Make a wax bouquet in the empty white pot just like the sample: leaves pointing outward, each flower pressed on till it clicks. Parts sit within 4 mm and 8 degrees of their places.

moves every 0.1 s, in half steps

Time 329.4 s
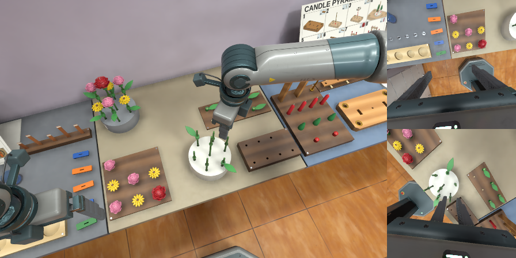C562 R520655333500600499544501590030e604576317 L426642265500600500596500529128e394553189

R498554644502436500500
R488570642502434500500e447574526
R476580635502434500500e431580525
R468586630504434499500e416584521
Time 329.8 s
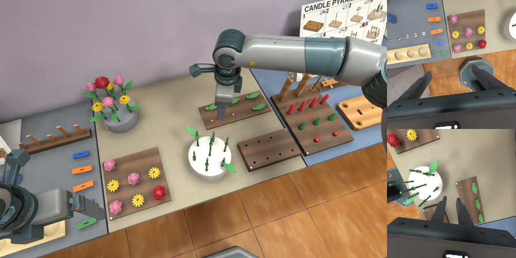C562 R518666356500600498510502600030e598588322 L426642265500600500596500529128e394554189

R461592625504434501500e402592519
R458598618504436501500
R459602601504446501500
R466602580504460501500
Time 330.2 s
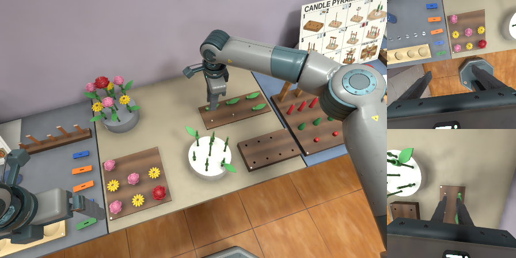C562 R512681374500600499477501597030e582602324 L426642265500600500596500529128e394554189

R476586552504476501500
R486568530
R494544513
R499528504502498500500
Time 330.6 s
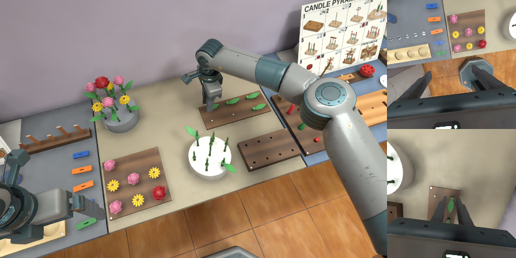C562 R509692379500600500470500595030e574611324 L426642265500600500596500529128e394554188

hold
R502506498
hold
hold
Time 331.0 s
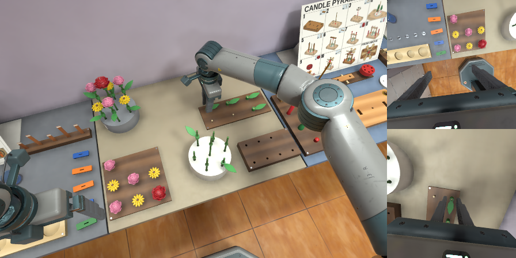C562 R509693379500600500469500595030e573613324 L426642265500600500596500529128e394554189

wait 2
R502502498
R502506500
R500510500500502500500
R500512500
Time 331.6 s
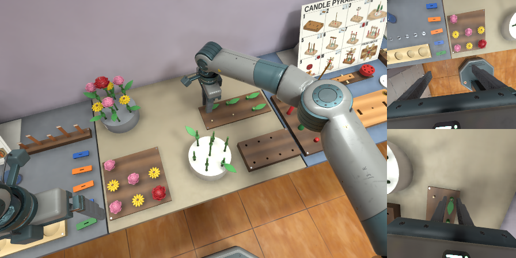C562 R509694379500600500469500595030e573613324 L426642265500600500596500529128e394554189

R500512498
R502512498
R502512498
R504512497
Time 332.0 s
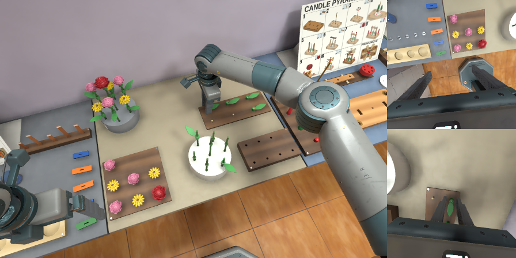C562 R509696379500600500470500595030e572615324 L426642265500600500596500529128e394554189

hold
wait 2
R502500498
hold
hold
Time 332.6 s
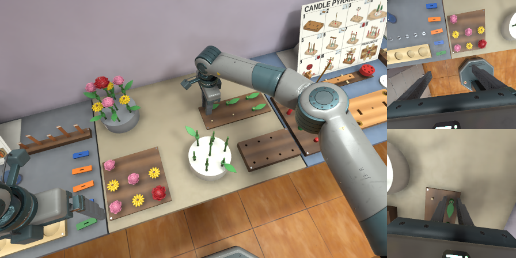C562 R509698379500600500470500595030e572615324 L426642265500600500596500529128e394554189

R502498500502502500479
R504494499
R504480499
R506458497
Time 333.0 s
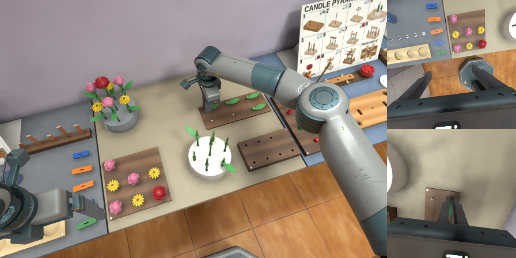C562 R509697379500600500471500596013e572615324 L426642265500600500596500529128e394554188

R508426485
R513400466500500500496
R521388438
R527388415
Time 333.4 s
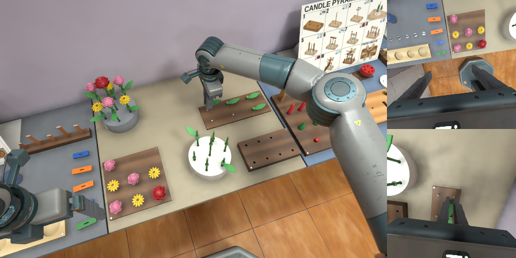C562 R510685376500600501471499596013e578606324 L426642265500600500596500529128e394554189

R532396396e586416495
R537404383498502500500
R540410376
R541416372
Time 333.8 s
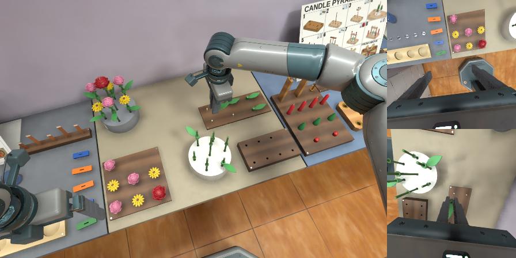C562 R515669359500600502472498596013e593593323 L426642265500600500596500529128e394554189

R541420370
R541424370
R538434381e554448480
R534446394e544456481
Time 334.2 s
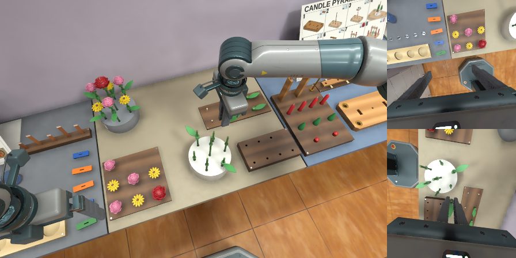C562 R521657339500600502472498596013e604583320 L426642265500600500596500529128e394554189

R526466421e528468486
R518486445
R510500470
R506508485
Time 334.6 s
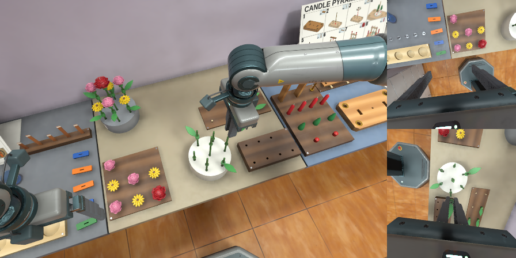C562 R524653329500600501472499596013e608579318 L426642265500600500596500529128e394554189

R503508493
hold
hold
hold
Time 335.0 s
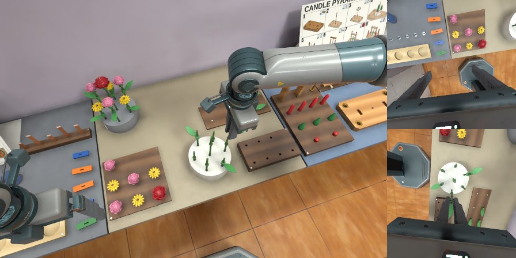C562 R524654329500600500472500596013e608579318 L426642265500600500596500529128e394554189

hold
R500500498
R498504498
R496506499500498500500
R495510497
R495510497
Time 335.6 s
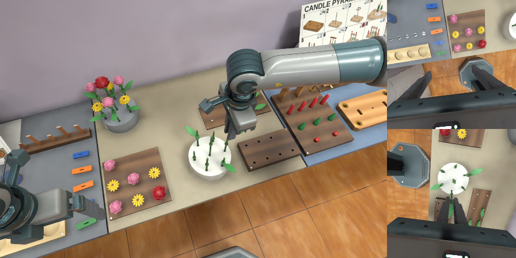C562 R523655328500600500471500596013e607580319 L426642265500600500596500529128e394554189

R497512496500498502500
R498512498
R500512500
R502512500
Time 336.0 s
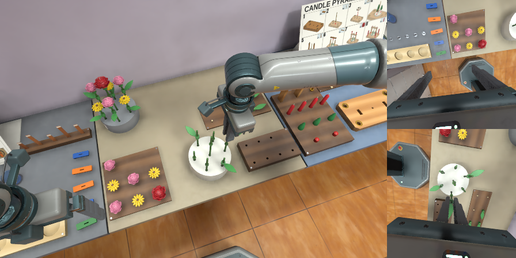C562 R522658328500600500470500596013e607581319 L426642265500600500596500529128e394554189

R502514500
R504514497
R502514498
R502514498
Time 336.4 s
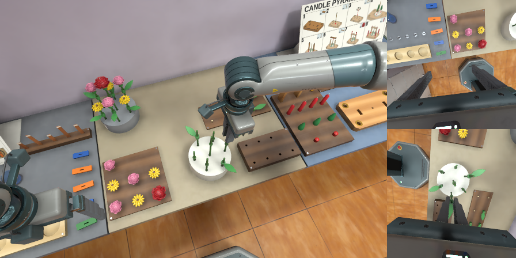C562 R522660328500600500470500596013e607583320 L426642265500600500596500529128e394554189

R502512500
R502512500
R502512500
R502514498
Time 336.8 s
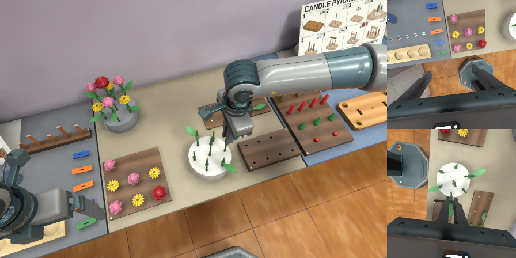C562 R522662328500600500470500596013e607584320 L426642265500600500596500529128e394554189

R502514498
R502514498
R504514497
R504514497
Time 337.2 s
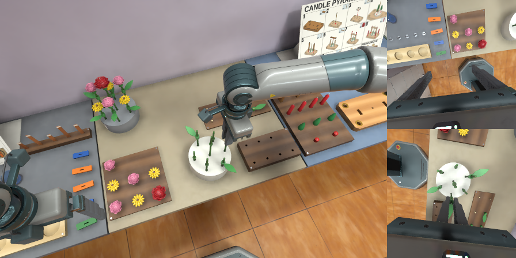C562 R522665328500600500470500596013e607585320 L426642265500600500596500529128e394554189

R504514497
R502512498
R502512498
R502512498
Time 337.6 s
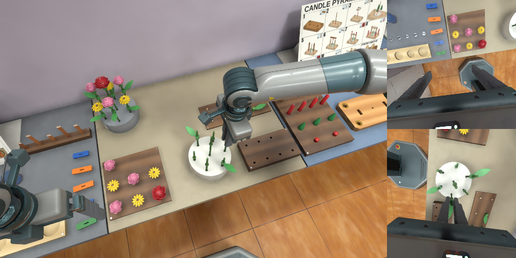C562 R522667328500600500470500596013e607586321 L426642265500600500596500529128e394554189

R502514498
R502514498
R502514500
R502510500500500500514
